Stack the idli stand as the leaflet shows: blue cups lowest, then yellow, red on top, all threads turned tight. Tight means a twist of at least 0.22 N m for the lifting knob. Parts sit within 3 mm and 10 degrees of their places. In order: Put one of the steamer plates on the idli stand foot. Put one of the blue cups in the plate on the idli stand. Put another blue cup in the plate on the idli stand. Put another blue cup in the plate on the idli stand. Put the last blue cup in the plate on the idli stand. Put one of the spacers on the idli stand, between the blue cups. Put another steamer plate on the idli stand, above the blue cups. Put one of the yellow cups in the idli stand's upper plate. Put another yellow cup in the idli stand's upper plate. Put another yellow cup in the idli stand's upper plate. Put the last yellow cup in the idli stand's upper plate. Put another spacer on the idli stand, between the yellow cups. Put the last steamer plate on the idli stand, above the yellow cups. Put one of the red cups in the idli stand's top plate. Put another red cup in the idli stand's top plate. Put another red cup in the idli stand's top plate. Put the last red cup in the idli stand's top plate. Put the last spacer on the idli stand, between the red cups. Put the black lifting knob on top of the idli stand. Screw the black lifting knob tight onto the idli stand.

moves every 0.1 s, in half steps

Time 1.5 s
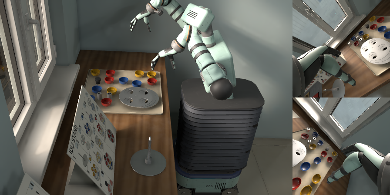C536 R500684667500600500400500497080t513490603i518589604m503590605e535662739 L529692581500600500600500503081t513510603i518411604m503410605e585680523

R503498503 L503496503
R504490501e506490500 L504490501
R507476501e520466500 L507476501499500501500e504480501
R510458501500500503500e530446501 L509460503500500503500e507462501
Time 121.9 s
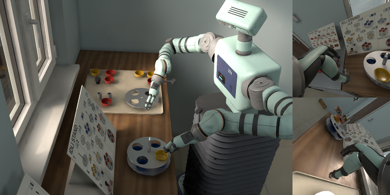C536 R516745578477597490471483406066t513500605i518578605m503579605e546711677 L535710465478593530586504551026t514487591i513434591m505464562e634655440

R489502579499538496500
R489502579500536494500
R491502578497536494500
R491502578497538494500
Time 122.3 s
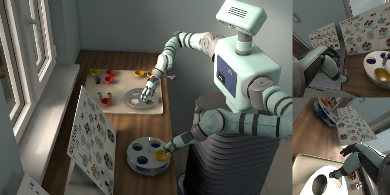C536 R513746596479598494445483418066t513500605i518578605m503579605e557705688 L535710465478593530586504551026t514487591i513434591m505464562e634655440

R491502581499538496500
R489500579499536496500
R491502578497536494500
R491502578497538494500
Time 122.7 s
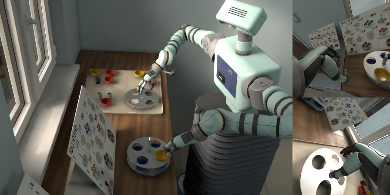C536 R510746615483598498421485440066t513500605i518578605m503579605e567696695 L535710465478593530586504551026t514487591i513434591m505464562e634655440

R489502579500538494500
R488502581500538494500
R488502581499538496500e537486511
R491502581497538494500
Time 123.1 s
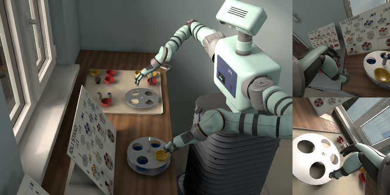C536 R507747632487599500407488465066t513500605i518578605m503579605e576690699 L535710465478593530586504551026t514487591i513434591m505464562e634655439

R491502581497538494500
R491502581499538496500
R491502581500538494500
R491502581499538493500
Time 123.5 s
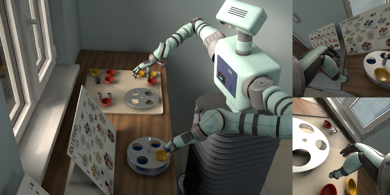C536 R505748650492600501401492492066t513500605i518578605m503579605e583688701 L535710465478593530586504551026t514487591i513434591m505464562e634655439

R488502581497538494500
R488502584499536496500
R489504585500536494500
R489506588499536493500
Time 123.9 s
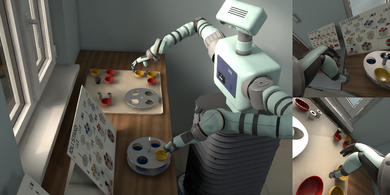C536 R502749668497600501402497520066t513500605i518578605m503579605e587687702 L535710465478593530586504551026t514487591i513434591m505464562e634655439

R489508588497536494500
R492514568499534496500
R496516544500528497500
R499510521501516499500
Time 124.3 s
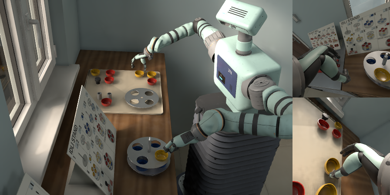C536 R500752681500600499409500541066t513500605i518578605m503579605e587688702 L535710465478593530586504551026t514487591i513434591m505464562e634655439

R501502507501506499500
hold
hold
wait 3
R503498497
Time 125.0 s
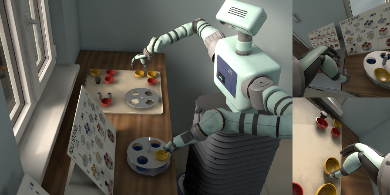C536 R500753681500600500409500542066t513500605i518578605m503579605e586689702 L535710465478593530586504551026t514487591i513434591m505464562e634655439

hold
R501498499
hold
hold
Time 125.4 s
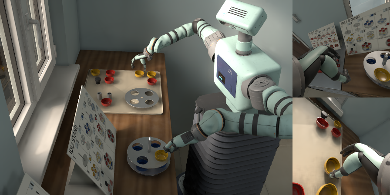C536 R500753681500600500409500542066t513500605i518578605m503579605e586689702 L535710465478593530586504551026t514487591i513434591m505464562e634655439

R504514501
R507530501
R506534500
R503528500t500501500i500497500m500497500
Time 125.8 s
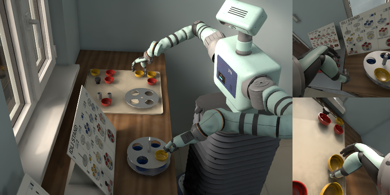C536 R500759681500600500409500542066t513500605i518578605m503579605e587693701 L535710465478593530586504551026t514487591i513434591m505464562e634655439

R503516500t500507500i500495500m500495500
R503504500t500509500i500495500
Rt500505500i500495500m500495500
Rt500503500i500495500m500495500
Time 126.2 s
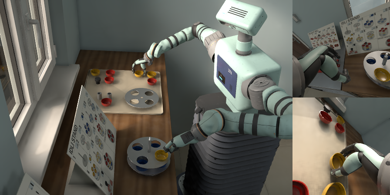C536 R500761681500600500409500542053t513507605i518573605m503573605e587695701 L535710465478593530586504551026t514487591i513434591m505464562e634655439

Rt500499500i500499500m500499500
Rt500505500i500497500m500499500
R501494501t500511499i500494500m500498500
R501490501t501514499i500491500m500496500
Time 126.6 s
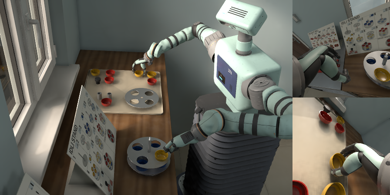C536 R500761681500600500409500542050t513509605i518571605m503572605e587694701 L535710465478593530586504551026t514487591i513434591m505464562e634655439

hold
R501494499t501513499i500489499m500494499
Rm500494499
hold
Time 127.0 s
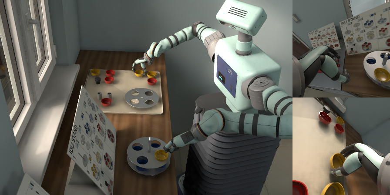C536 R500760681500600500409500542049t513509605i518570605m503571605e587694701 L535710465478593530586504551026t514487591i513434591m505464562e634655439

R501494499
R500474489e494482503
R500454475500494500500e490466504
R498454445500480500500i499492499m500496499e482468502
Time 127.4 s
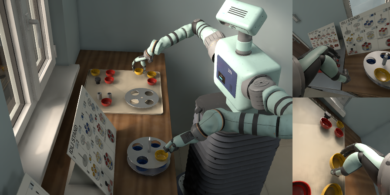C536 R500754677500600500408500539049t513509605i518570605m503570605e586690701 L535710465478593530586504551026t514487591i513434591m505464562e634655439

R495464417500470500500t501512499
R492474400500466500500
R491484393500464500500
R491490390497464500500
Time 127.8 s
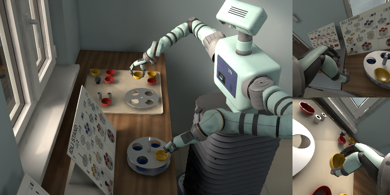C536 R498750654500600501401500514049t513509605i518570605m503570605e577688700 L535710465478593530586504551026t514487591i513434591m505464562e634655439

R491490390497464500500
R492490388497464500500
R492490388497462500500
R492490388499462501500
